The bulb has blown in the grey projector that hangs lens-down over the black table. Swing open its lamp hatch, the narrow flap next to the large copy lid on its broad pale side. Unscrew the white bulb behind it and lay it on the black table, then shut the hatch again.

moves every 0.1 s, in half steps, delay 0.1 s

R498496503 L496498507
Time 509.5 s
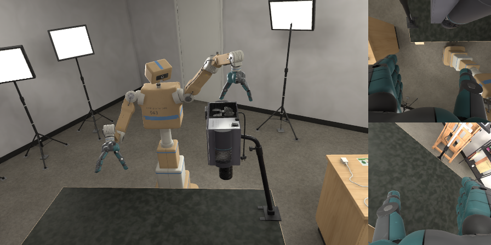C528 R350763591506574433415469458157t500404681i543593684m514593684r486593684l457593684e336765700 L569673645500600500401500512156t500597680i543407683m514407683r486407683l457407683e536637717

R498490503 L496492507
R498476503e504478493 L496478507e492484483
R498462503e506462494 L496462507e494466487
R498456503e507456497 L496456507e496458488
R497466505e507464497 L496466507e495468485
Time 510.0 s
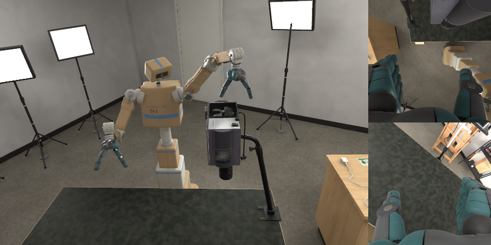C528 R350757591506573432415469458157t500404681i543593684m514593684r486593684l457593684e335761700 L569668645500600501401500512156t500597680i543407683m514407683r486407683l457407683e536633716

R498480503e506478494 L497482505e494484484
L497494505
hold
hold
hold
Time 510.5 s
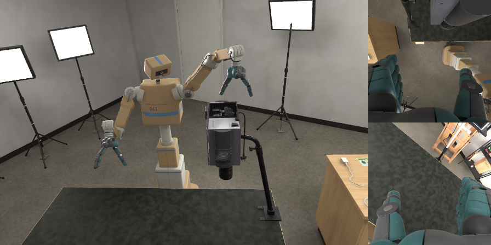C528 R350754591506574433415469458157t500404681i543593684m514593684r486593684l457593684e336757700 L569665645500600501401500512156t500597680i543407683m514407683r486407683l457407683e536628716

L483478522489498505500t500499500i500501500m500501500r500501500l500501500
L470460535483498511500t500493500i500507500m500507500r500507500l500507500
L462454542480500513500t500488500i500512500m500512500r500512500l500512500
L460458538480500513500t500488500i500512500m500512500r500512500l500512500
L460462536481502511500t500490500i500511500m500511500r500511500l500511500
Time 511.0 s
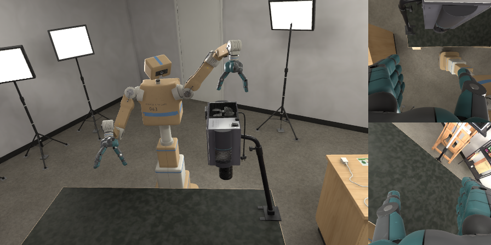C528 R350754591506574433415469458157t500404681i543593684m514593684r486593684l457593684e335757700 L563657651493599488401495512148t500589681i543415684m514415684r486415684l457415684e542628728

L457464532482504512500t500490499i500511500m500511500r500511500l500511500
L454464530482504512500t500490500i500511500m500511500r500511500l500511500
R497498501 L453464531482504510500t500490500i500511500m500511500r500511500l500511500
L451462535480506508500t500490500i500511500m500511500r500511500l500511500
L454464534481508507500t500490500i500511500m500511500r500511500l500511500
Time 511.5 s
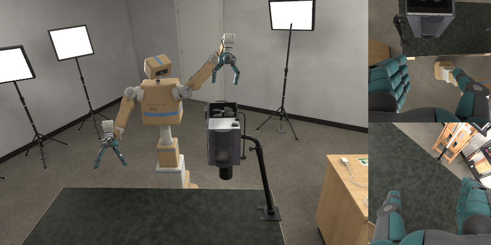C528 R350754591506574433415469458157t500404681i543593684m514593684r486593684l457593684e336756700 L552647658484594470402489517118t500575681i543431684m514431684r486431684l457431684e551634743

L470478523489506505500t500490500i500511500m500511500r500511500l500511500
Lt500490500i500511500m500511500r500511500l500511500
Lt500490500i500511500m500511500r500511500l500511500
Lt500490500i500511500m500511500r500511500l500511500
L497498505t500490500i500512500m500512500r500512500l500512500
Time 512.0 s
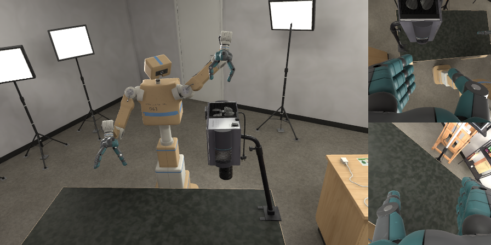C528 R350754591506574433415469458157t500404681i543593684m514593684r486593684l457593684e336756700 L547643661481591464403488520090t500563681i543447684m514447684r486447684l457447684e555638747

Lt500490500i500512500m500512500r500512500l500512500
L495496511t500490500i500512500m500512500r500512500l500512500
L494496513t500489500i500512500m500512500r500512500l500512500
L493496510t500489499i500506499m500506499r500506499l500506499
Lt500488499i500505499m500505499r500505499l500505499
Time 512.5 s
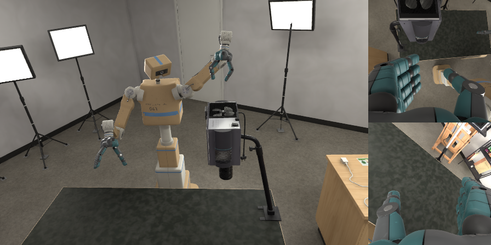C528 R350754591506574433415469458157t500404681i543593684m514593684r486593684l457593684e336757700 L546643662481591464403487521060t500550681i543465684m514465684r486465684l457465684e555639747

L497498505t500488500i500503500m500503500r500503500l500503500
Lt500498500i500501500m500501500r500501500l500501500
Lt500490498i500506499m500506499r500506499l500506499
Lt500496500i500501500m500501500r500501500l500501500
Lt500495500
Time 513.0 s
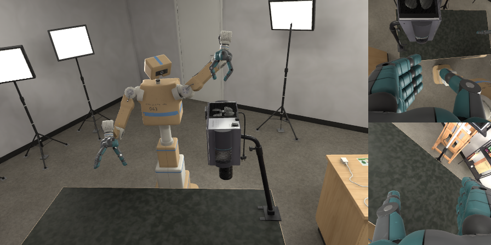C528 R350754591506574433415469458157t500404681i543593684m514593684r486593684l457593684e336756700 L546643662481591464403487520044t500539680i543470683m514470683r486470683l457470683e555639747

L497498505497500501500t500495499i500501500m500501500r500501500l500501500
L495494504t500486497i500505499m500505499r500505499l500505499
L496490502496498502500t500499500i500499500m500499500r500499500l500499500
L494482501491498506500
L493476500487498508500
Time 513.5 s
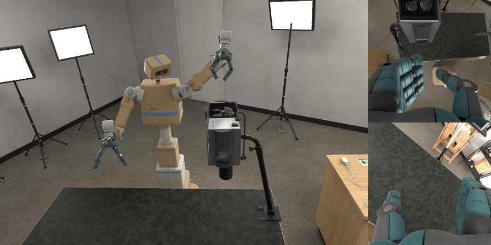C528 R350754591506574433415469458157t500404681i543593684m514593684r486593684l457593684e336756700 L546642661480590461403486520034t500531679i543471683m514471683r486471683l457471683e555639747

L491470499483498511500
L491462496480498513500
L489454495477496516500
L486446496476496518500
L486438500472498520500
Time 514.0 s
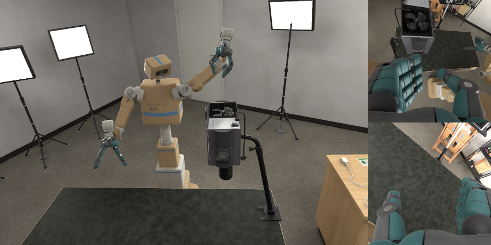C528 R350754591506574433415469458157t500404681i543593684m514593684r486593684l457593684e336756700 L544632659470578446405478521040t500535680i543469683m514469683r486469683l457469683e558643748

L483428503469498525500
L484420506467498528500
L486412510467500531500
L486404517465502535500
L484396528463504538500
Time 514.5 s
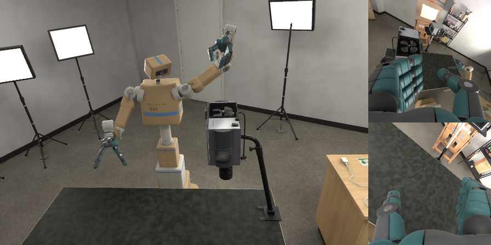C528 R350754591506574433415469458157t500404681i543593684m514593684r486593684l457593684e336756700 L540610659455550426412462528040t500535680i543469683m514469683r486469683l457469683e562648748

L484392535465508539500
L487386544465510542500
L491382557464512543500
L493380569466516545500
L496380579466522545500
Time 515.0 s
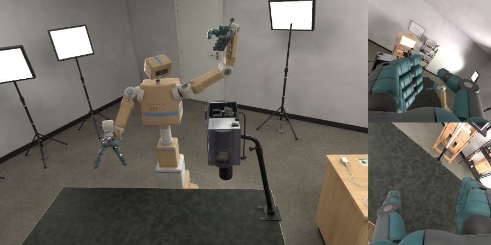C528 R350754591506574433415469458157t500404681i543593684m514593684r486593684l457593684e336756700 L538579671438503422434444550040t500535680i543469683m514469683r486469683l457469683e566655744

L491384590464532543500e508516448
L469400594464552533500e504514418
L442430584460572517500e496506397
L434456567453578502500e486502387
L450470553447574501500
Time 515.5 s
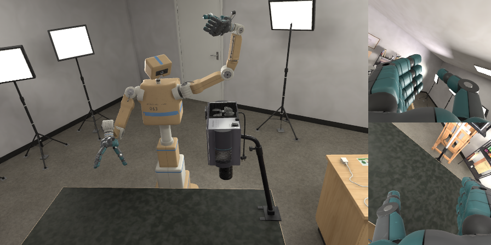C528 R350754591506573432415469458157t500404681i543593684m514593684r486593684l457593684e336756700 L529555695415464462482453586040t500535680i543469683m514469683r486469683l457469683e567658730

L477472549444570509500
L501472546442564519500
L521472538445558529500
L534472525452554536500
L539476509458550542500
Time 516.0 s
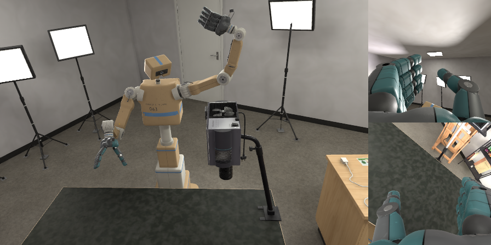C528 R350754591506574433415469458157t500404681i543593684m514593684r486593684l457593684e336757700 L529548706421450535539503592040t500535680i543469683m514469683r486469683l457469683e559657703

L542480494464546543500
L545482482470542545500
L544486474477538545500
L541488467486534543500
L536492464490532541500
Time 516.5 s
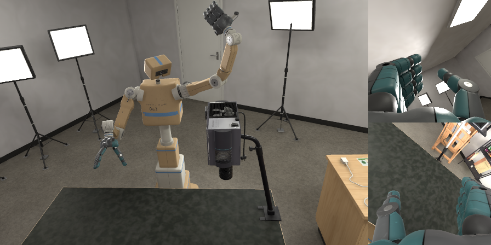C528 R350754591506574433415469458157t500404681i543593684m514593684r486593684l457593684e336757700 L542543702465442574559547565040t500535680i543469683m514469683r486469683l457469683e544655684

L530494462494528539500
L523496462498524532500
L517496463500520526500
L512496467500516522500
L505498477501512517500
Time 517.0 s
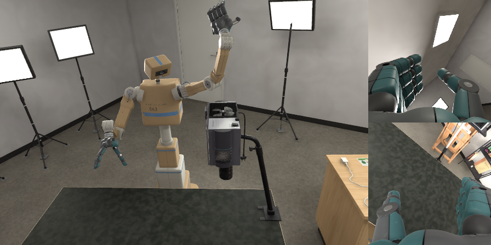C528 R350754591506574433415469458157t500404681i543593684m514593684r486593684l457593684e336757700 L551542691500439580554567551040t500535680i543469683m514469683r486469683l457469683e533654675

L504498486501508513500
L502498494502506508500
hold
hold
hold
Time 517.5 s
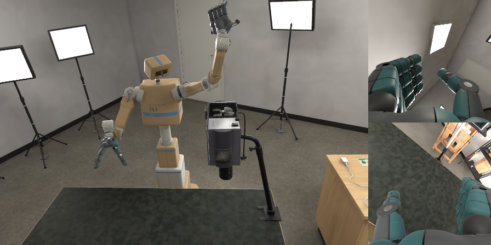C528 R350754591506574433415469458157t500404681i543593684m514593684r486593684l457593684e336757700 L553542687510439579551571548040t500535680i543469683m514469683r486469683l457469683e529654672

hold
hold
L495498504
L495500504
hold
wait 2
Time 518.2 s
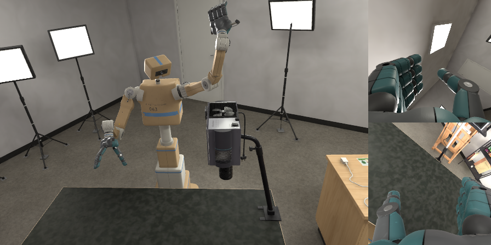C528 R350754591506574433415469458157t500404681i543593684m514593684r486593684l457593684e336757700 L553542687510439579551571548040t500535680i543469683m514469683r486469683l457469683e529654672

L480522472495514504500
L464546438492528509500
L453558419490536512500
L455560423490536512500
L460560433490534512500
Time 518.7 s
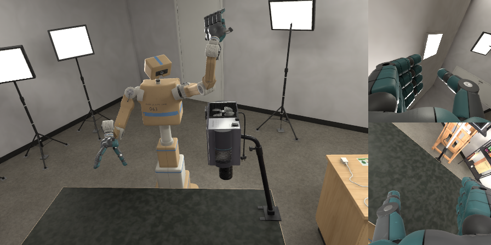C528 R350755591506574433415469458157t500404681i543593684m514593684r486593684l457593684e336757700 L546553672530445578555577533040t500535680i543469683m514469683r486469683l457469683e520658665

L465560444491534513500
L466560446490534515500
L463560444492534516500
L458560441493534514500
L457562438493534514500
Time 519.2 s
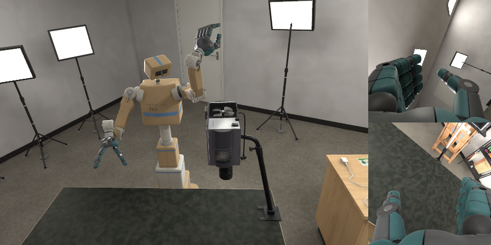C528 R350754591506573432415469458157t500404681i543593684m514593684r486593684l457593684e336757700 L537570654561456566551585510040t500535680i543469683m514469683r486469683l457469683e505667657

L458562441493534514500
L458562444493534514500
L460562447495532516500
L461562450495534516500
L462562449495534516500
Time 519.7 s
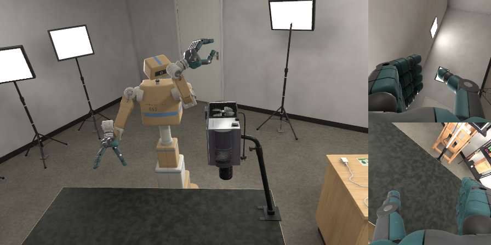C528 R350754591506574433415469458157t500404681i543593684m514593684r486593684l457593684e336757700 L526588636584469544539592490040t500535680i543469683m514469683r486469683l457469683e489675653

L460562447495534516500
L459562446495534516500
L459562446495534516500
L460562447496532517500
L460562447496532517500
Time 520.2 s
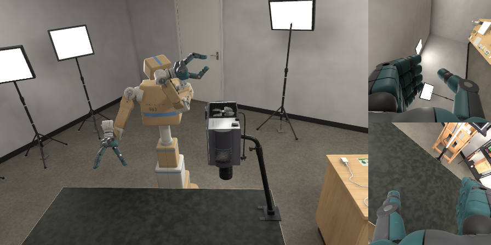C528 R350754591506574433415469458157t500404681i543593684m514593684r486593684l457593684e336757700 L515606620597483515520595476040t500535680i543469683m514469683r486469683l457469683e476683652

L460564447495534518500
L461566446497534519500
L463566447498534518500
L463566447498534518500
L464570445497532519500
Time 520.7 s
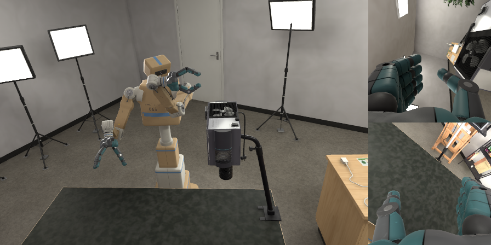C528 R349754591506574433415469458157t500404681i543593684m514593684r486593684l457593684e336757700 L503625603599499484496596471040t500535680i543469683m514469683r486469683l457469683e468691653

L464570445497532519500
L464574445498532521500
L466574446498532521500
L469576449498532521500
L473572454498528521500
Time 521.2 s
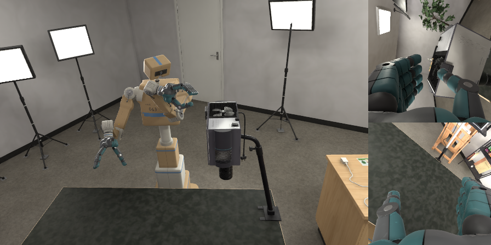C528 R349754591506574433415469458157t500404681i543593684m514593684r486593684l457593684e336757700 L492646586588516455470592474040t500535680i543469683m514469683r486469683l457469683e464701654

L486544474498518513500
L499512494
hold
hold
hold
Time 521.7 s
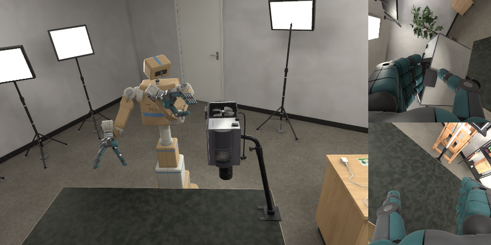C528 R350754591506574433415469458157t500404681i543593684m514593684r486593684l457593684e336757700 L488655580581522446461589477040t500535680i543469683m514469683r486469683l457469683e465707655

hold
L505498503
L509498501
L511496502
L509496504
hold
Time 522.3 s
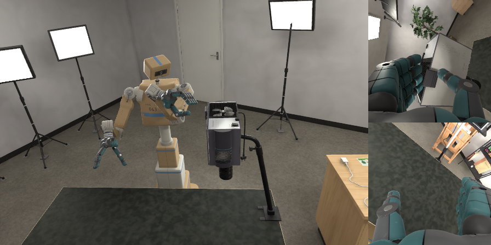C528 R349754591506574433415469458157t500404681i543593684m514593684r486593684l457593684e336757700 L489655580581522446461589477040t500535680i543469683m514469683r486469683l457469683e465707655

hold
L509498501
L535498487499500504500
L564500473500500507500
L578500465499500509500
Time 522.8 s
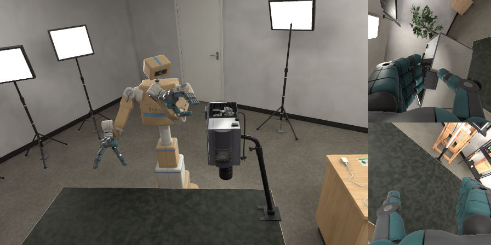C528 R349754591506573432415469458157t500404681i543593684m514593684r486593684l457593684e336757700 L494655578581523446459588477040t500535680i543469683m514469683r486469683l457469683e468706654

L577502467499500509500
L557510475498500506500
L535518487499500504500
L515524495
L500522500
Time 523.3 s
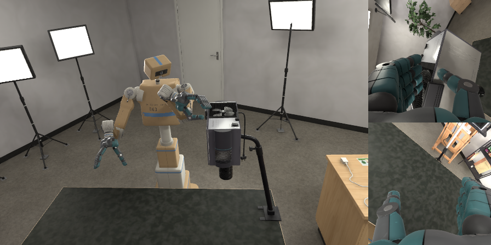C528 R350754591506574433415469458157t500404681i543593684m514593684r486593684l457593684e336757700 L509659570580528447454586477040t500535680i543469683m514469683r486469683l457469683e480703652

L488514504
L477504506
L471498507
L466498508
L456504509
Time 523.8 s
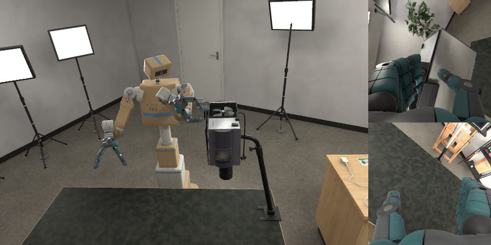C528 R350754591506574433415469458157t500404681i543593684m514593684r486593684l457593684e336757700 L505662570579528446454586477041t500535680i543468683m514468683r486468683l457468683e478706653

L447508511
L442516512501500498500
L443524510505502496500
L442538507512504493500
L442550507513504492500
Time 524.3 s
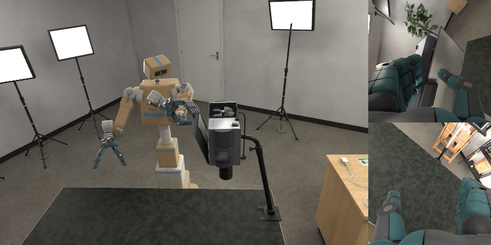C528 R349754591506574433415469458157t500404681i543593684m514593684r486593684l457593684e336757700 L489667572579528446456587480041t500535680i543468683m514468683r486468683l457468683e468709655

L440560508511504495500
L437562509508504498500
L441566509508502498500
L448572509508502498500
L458578508509502501500
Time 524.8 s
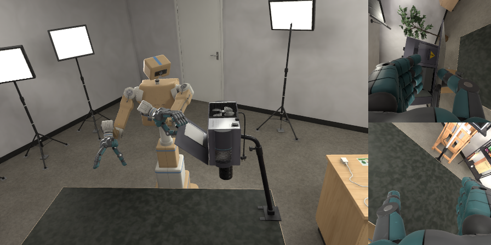C528 R349754591506574433415469458157t500404681i543593684m514593684r486593684l457593684e336757700 L471685573579530446459591490041t500535680i543468683m514468683r486468683l457468683e455718661

L467580507507502500500
L477580506507502500500
L483576503507502500500
L491566503506502499500t500499500
L496558502506502499500t500498501
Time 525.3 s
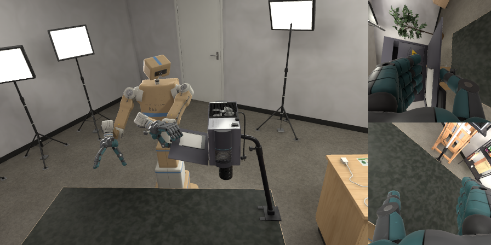C528 R349754591506574433415469458157t500404681i543593684m514593684r486593684l457593684e336757700 L463707574578533447459591497042t500536680i543468683m514468683r486468683l457468683e449729668

L501550503504502501500
L502542504
L502524504502502501500
hold
Lt500499499
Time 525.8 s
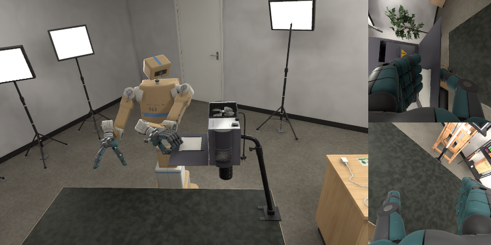C528 R349754591506574433415469458157t500404681i543593684m514593684r486593684l457593684e336757700 L462719573578534447460591500041t500535681i543468683m514468683r486468683l457468683e449736672

Lt500500499
L499498504t500502499i500498500m500498500r500498500l500498500
L475500510t500509499i500493500m500493500r500493500l500493500
L466500511t500514500i500487500m500487500r500487500l500487500
Lt500518500i500483500m500483500r500483500l500483500
